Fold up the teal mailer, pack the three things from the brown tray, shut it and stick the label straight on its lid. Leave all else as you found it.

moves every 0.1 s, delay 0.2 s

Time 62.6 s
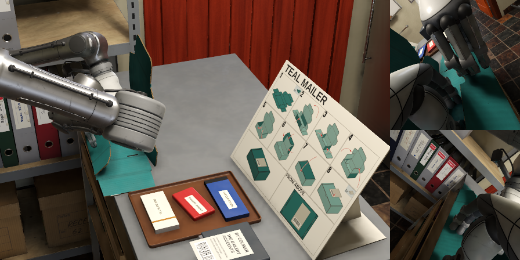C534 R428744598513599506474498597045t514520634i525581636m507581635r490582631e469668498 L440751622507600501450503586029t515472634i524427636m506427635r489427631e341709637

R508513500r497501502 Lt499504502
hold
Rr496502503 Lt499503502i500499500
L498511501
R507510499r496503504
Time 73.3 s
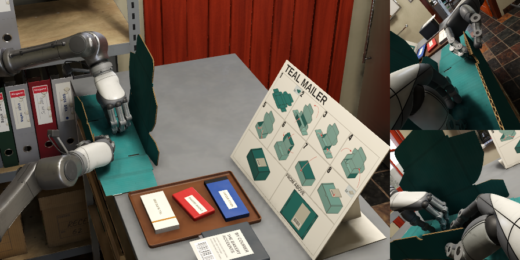C534 R430745591473540588596500529008t517539633i524563635m507563634r488562631e379722463 L440751622507600502450502586028t515471634i525427635m506427635r489427631e341709637

R505500483t500500499i500501499r500502500
R507500481t500499499i500501499m500503500r500503500 Lt499504501
R508500479t499495500i500507500m500507501r500507500
R509500478t498488501i500513501m500511502r500511500 Lt499504501
R516500470t497483501i500515501m500513501r500511500
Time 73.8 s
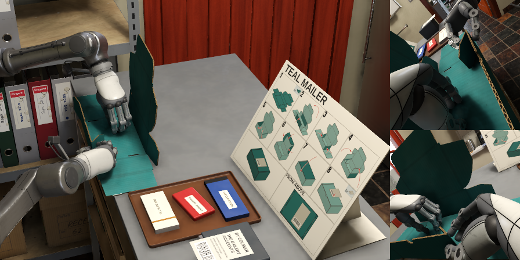C534 R432744583473540588596500529014t516536632i524566634m507566633r488566631e380720456 L440751622507600502450502586027t515471634i525427635m506427635r489427631e341709637

R526499460t498488501i500510501m500509501r500511500
R540499466m500505500 Lt499505500
R551500483
R557500498m500501500
R558500506
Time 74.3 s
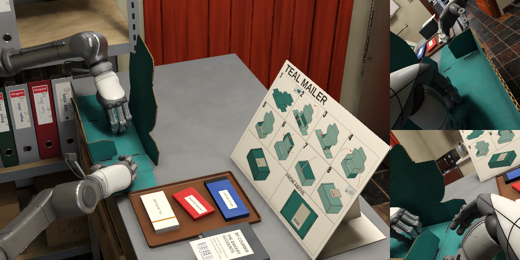C534 R447744566473540588596500529045t514520634i524581636m507580635r488581631e390712441 L440751622507600502450502586029t515472634i525427635m506427635r489427631e341709637

R557499512
R557499516 Lt499502502
R556500518
R554500519
R533500529
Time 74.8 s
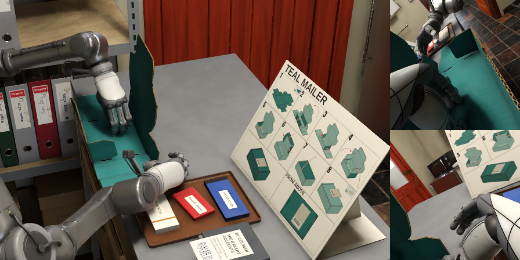C534 R482744572473539588596500530045t514520634i524581636m507581635r488582631e424705450 L440751622507600502450502586028t515472634i525427635m506427635r489427631e341709637

R503501542
R484502534499501500500
R480500512
R478500495
R475501489
